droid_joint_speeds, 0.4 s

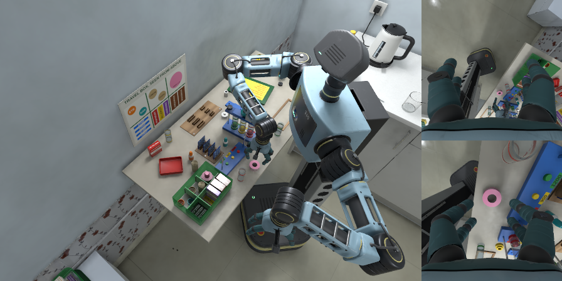R joints 86 17 -105 128 -104 80 -37, 249 -4 93, 0 -1 -100, 87 -49 1, 58, tips 19 -38 131, 19 37 131, -19 37 131, -19 -37 131. L joints 115 96 -87 122 -75 115 10, 322 400 319, 0 -1 -100, 94 -34 0, 112, tips 19 66 131, 19 -66 131, -19 -66 131, -19 66 131. Torso joints 820. Base. Camera 548 645 1190, -7 -57 -82, -99 11 1

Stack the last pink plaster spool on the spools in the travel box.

[-0.10, -0.03, -0.13, -0.09, -0.16, -0.08, 0.00, 0.47, 0.000, 0.000, 0.000, 0.000, 0.000, 0.000, 0.000, 0.000, 0.000, 0.000, 0.000, 0.000, 0.00, 0.00, 0.00, 0.00, 0.00, 0.00, 0.00, 0.00, 0.000, 0.000, 0.000, 0.000, 0.000, 0.000, 0.000, 0.000, 0.000, 0.000, 0.000, 0.000, 0.000, 0.000, 0.000, 0.000]
